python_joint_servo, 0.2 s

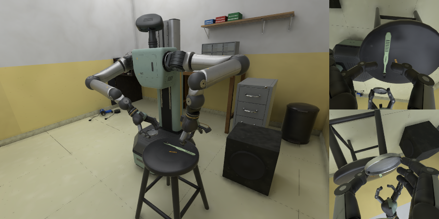R joints 71 12 -98 103 -40 -3 -6, 332 212 490, -23 68 -70, -96 -6 27, 60, tips 0 -42 145, 23 44 147, 0 36 147, -23 36 147. L joints 119 93 -128 114 -82 8 -69, 336 454 511, -7 -21 -97, 100 -1 -7, 26, tips 0 23 129, 23 -102 129, 0 -21 131, -23 -102 129. Torso joints 357. Camera 905 801 933, -71 -61 -35, -63 77 -5
right.servo_j([1.231, 0.211, -1.710, 1.797, -0.692, -0.045, -0.106])
right.gripper.move(0.060)
right.move_thumb(0.000, -0.042, 0.145)
right.move_index(0.023, 0.044, 0.147)
right.move_middle(0.000, 0.036, 0.147)
right.move_ring(-0.023, 0.036, 0.147)
left.servo_j([2.070, 1.630, -2.227, 1.997, -1.425, 0.133, -1.200])
left.gripper.move(0.026)
left.move_thumb(0.000, 0.023, 0.129)
left.move_index(0.023, -0.102, 0.129)
left.move_middle(0.000, -0.021, 0.131)
left.move_ring(-0.023, -0.102, 0.129)
torso.move(0.357)

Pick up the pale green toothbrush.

right.servo_j([1.180, 0.207, -1.752, 1.741, -0.657, -0.027, -0.195])
right.gripper.move(0.057)
right.move_thumb(0.000, -0.039, 0.145)
right.move_index(0.023, 0.039, 0.147)
right.move_middle(0.000, 0.037, 0.147)
right.move_ring(-0.023, 0.037, 0.147)
left.servo_j([2.070, 1.629, -2.227, 1.997, -1.424, 0.134, -1.198])
left.move_thumb(0.000, 0.022, 0.129)
left.move_index(0.023, -0.103, 0.129)
left.move_middle(0.000, -0.022, 0.131)
left.move_ring(-0.023, -0.103, 0.129)
